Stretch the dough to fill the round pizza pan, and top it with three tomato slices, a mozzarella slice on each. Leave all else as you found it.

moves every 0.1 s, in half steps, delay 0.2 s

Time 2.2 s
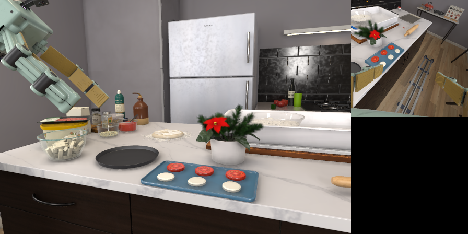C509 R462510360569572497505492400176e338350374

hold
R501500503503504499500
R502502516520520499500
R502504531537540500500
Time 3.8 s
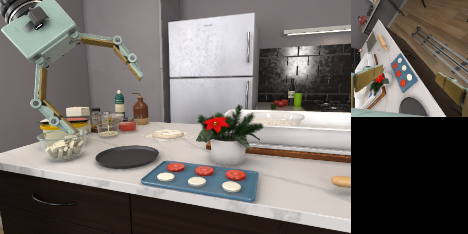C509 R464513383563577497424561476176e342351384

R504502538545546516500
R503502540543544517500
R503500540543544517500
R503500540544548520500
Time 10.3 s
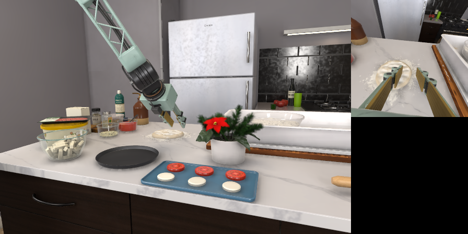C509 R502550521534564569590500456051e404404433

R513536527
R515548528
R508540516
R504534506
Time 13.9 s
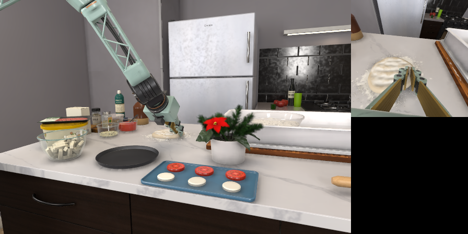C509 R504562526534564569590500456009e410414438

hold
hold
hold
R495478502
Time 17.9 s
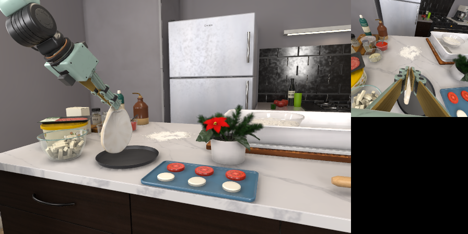C509 R445521463542566562583499445005e359359399

R554552464
R558550463
R556550463
R554552464
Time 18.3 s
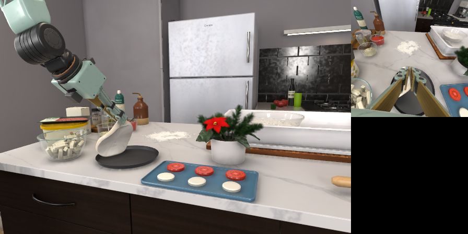C509 R452534458540567563584501445006e374368398

R547552470
R539552473
R533552477
R530554480
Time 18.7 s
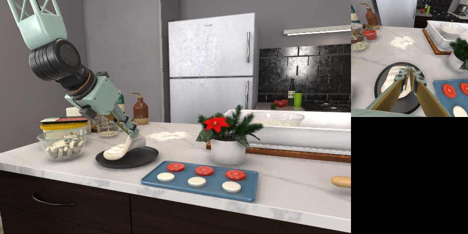C509 R463544451540567563584501446005e388378394

R529556482
R525552482
R517532490
R506512496
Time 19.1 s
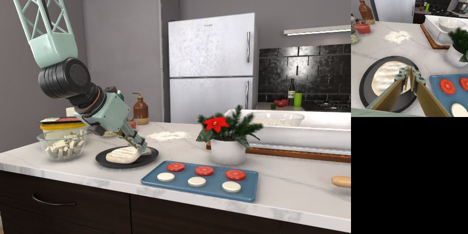C509 R470556446540567563584501445005e399387391

hold
hold
R500502500498500499522
hold
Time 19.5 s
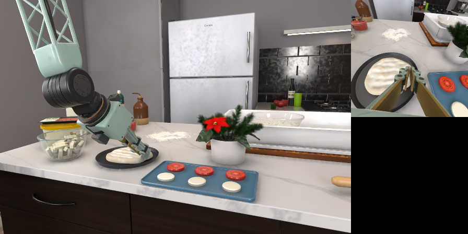C509 R472560445541567563583500445005e403391390

hold
hold
hold
hold
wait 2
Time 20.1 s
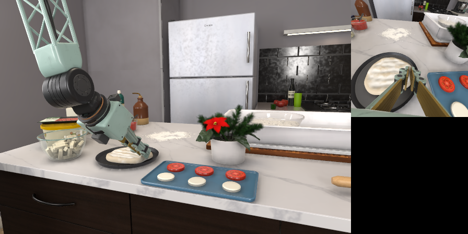C509 R472560445541567562584500445009e403391390

R497498501
R496482500
R494464498
R493450495
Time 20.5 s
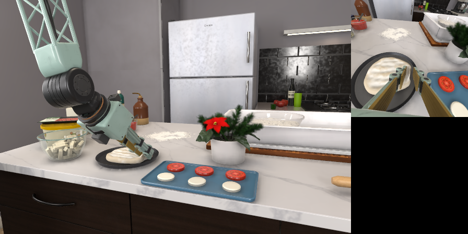C509 R472560445541567562583500445027e403390390

R496454494501498503500
R498468499504492510500
R498488504508486518500
R500498506507480525500
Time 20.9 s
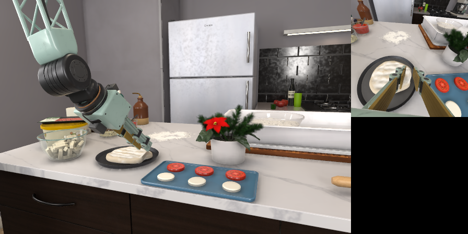C509 R471551444541567562584500445028e396384389

R498500506504478528500
R497498503496480531500
R498498506492482531500
R498498506486482529500
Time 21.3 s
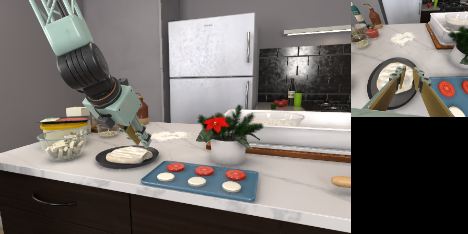C509 R471549445522569568588515455028e398386386

R498500506480484528500
R496500505473488524491
R496500505468492519500
R498498506466494514487
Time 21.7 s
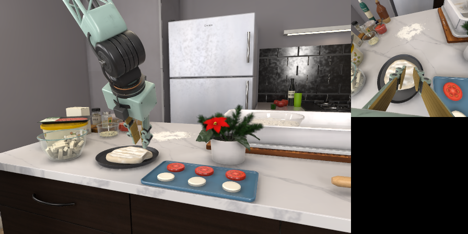C509 R470549446498578563588531464028e401389389

R500498506463496511500
R498498506461500506500
R497498507461502499500
R498498506462504493500
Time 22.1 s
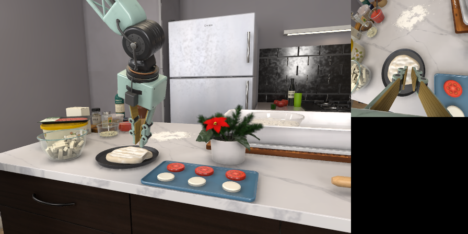C509 R470548446486589543586532461015e400389399

R498498506461506489500
R498498506463508485500
R498496506465510481500
R498498506472508484500
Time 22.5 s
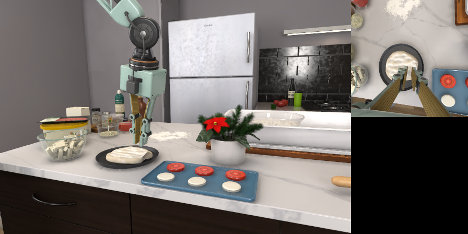C509 R470548447489598519585519451015e395386410

R498500506485504489500
hold
R498500499498500499500
hold
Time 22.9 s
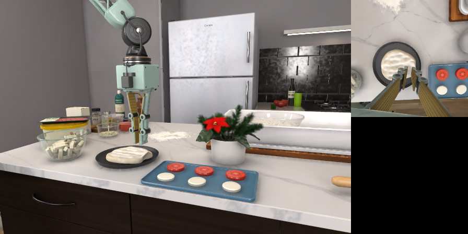C509 R470548448500600501583501445015e389383419

hold
R492526536
R486556566
R488584560
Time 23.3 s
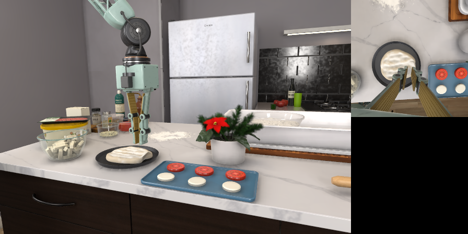C509 R470548448500600500583500445015e388383419

R493586527
R498556506
R497532503
R498532499
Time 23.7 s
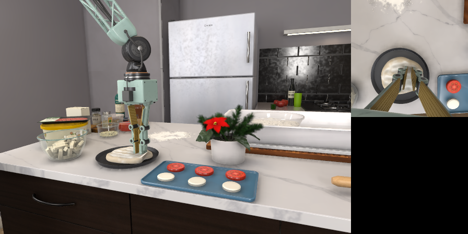C509 R468561458500600499583500445014e394390428

hold
R498530499500500500497
R498530499500500500509
hold
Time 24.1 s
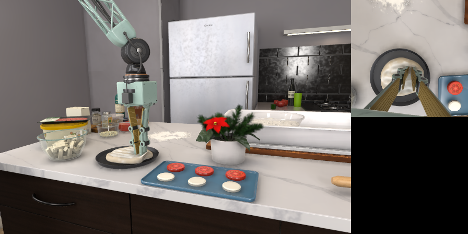C509 R468561458501600500583499445014e394390428

R498522499501500503500
R497490501
R493458508
R478458523
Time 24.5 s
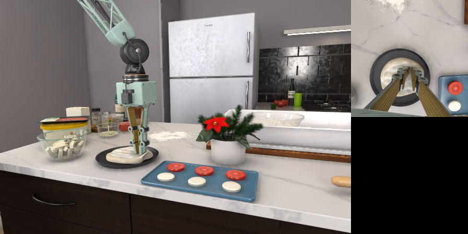C509 R468561458501600500583499445014e393390428

R467482534
R473538530
R484570517
R496558505
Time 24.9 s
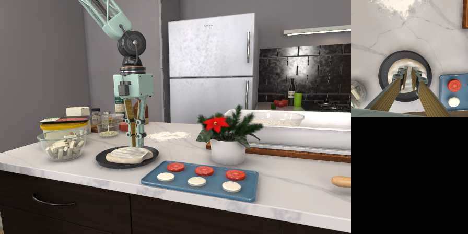C509 R464555462501600500583500445014e388386429

R496532500
hold
hold
hold
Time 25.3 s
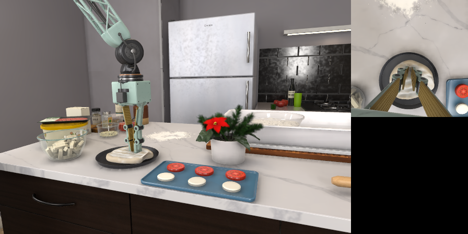C509 R462561465501600500583499445014e390389432

hold
hold
R499522497
R494490498
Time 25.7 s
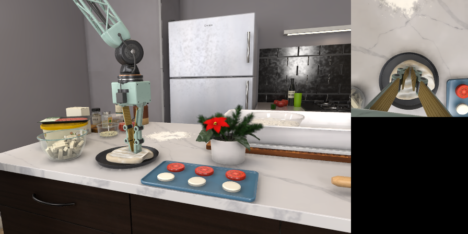C509 R462561465501600500583499445013e390389432

R487458499
R468458500
R452480500
R461536501
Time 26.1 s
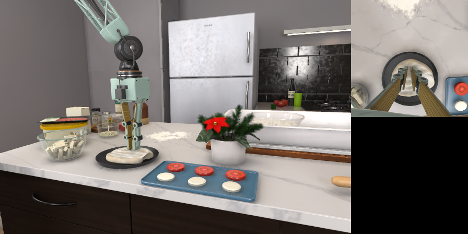C509 R460556465500600500583500445014e388386431

R478570500
R494558498
R497532497
hold
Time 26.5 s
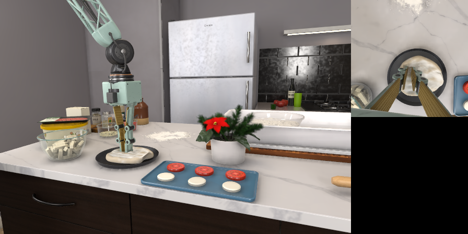C509 R454561465501600500583499445014e386385432

hold
hold
hold
hold
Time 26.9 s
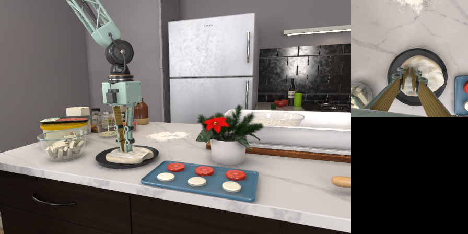C509 R453561465501600500583499445014e386385432

R499522497
R498490495
R493458491
R479458476
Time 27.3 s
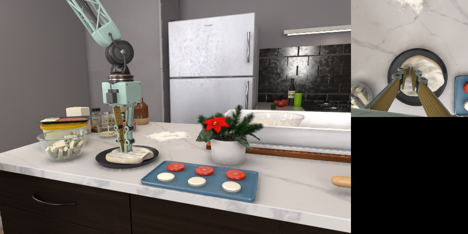C509 R453561465501600500583499445014e386385432

R470482464
R474536470
R485570483
R495556496
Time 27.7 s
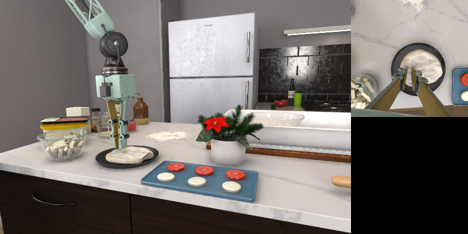C509 R449556459501600501583500445014e381380428

R497532497
hold
hold
hold
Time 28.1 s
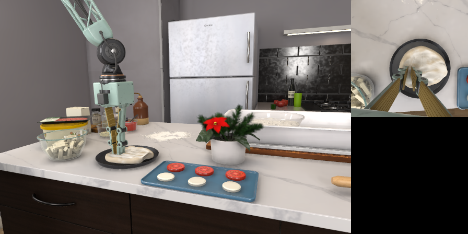C509 R448561458501600501583500445014e384382428

hold
R498488495
R499454487
R501456466
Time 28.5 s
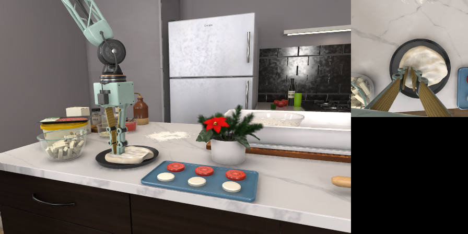C509 R448561458501600501583500445014e384382428

R505482452
R506538459
R502572479
R502560494
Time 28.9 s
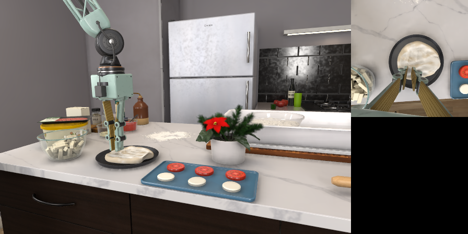C509 R448555451500600501583500445014e380377423

R499530497
hold
hold
hold
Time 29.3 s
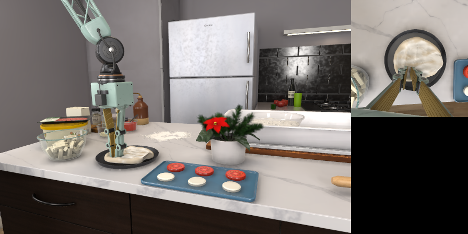C509 R449561450500600501583500445014e385381423

hold
hold
R500522500
R504488502
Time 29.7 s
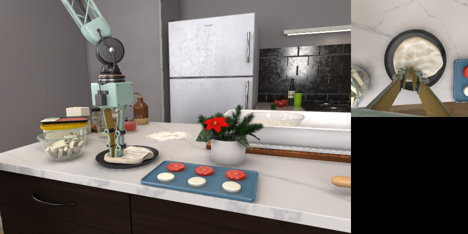C509 R449561450500600501583500445014e385381423

R510454506
R533456520
R551482529
R547540528
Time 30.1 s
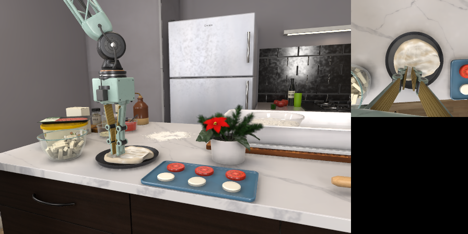C509 R449557450500600500583500445014e383379423

R526572515
R508558506
hold
hold
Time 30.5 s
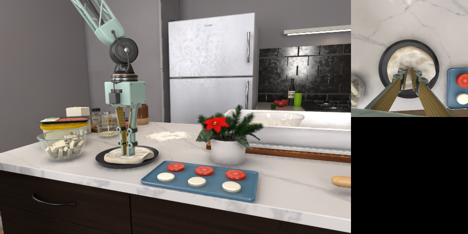C509 R458561455499600500583501445014e389385426

R497530501
hold
hold
hold
